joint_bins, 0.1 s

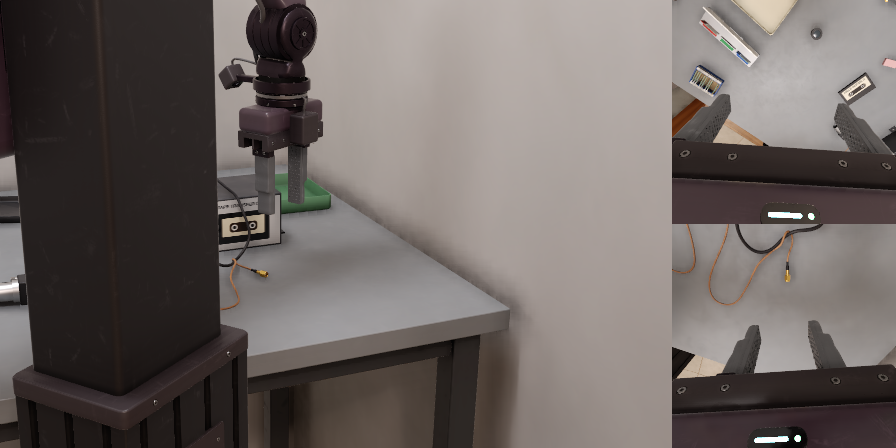R joints 18 146 -109 142 -7 0 81, 18 -440 917, 0 0 -100, -12 -99 0, 50. L joints 128 3 -115 77 -78 42 159, 512 0 1141, 0 0 -100, 0 -100 0, 110. Torso joints 761. Base. Camera -587 548 1265, 45 -84 -31, -88 -48 2

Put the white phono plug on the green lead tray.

107 128 133 130 146 132 133 115 128 128 128 128 128 128 128 255 128 128 128 128
